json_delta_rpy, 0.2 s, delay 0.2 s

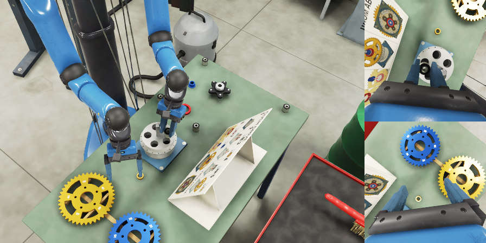R 620 -168 1035, 39 -16 -91, -30 -95 4, 94. L 531 43 1041, 20 -30 -93, -82 -57 1, 28. Base. Camera 1223 -283 2179, -50 28 -82, 47 88 1

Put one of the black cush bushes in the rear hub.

{"left": {"position": {"x": 0.4, "y": -1.3, "z": -5.8}, "grip": 0.00}}
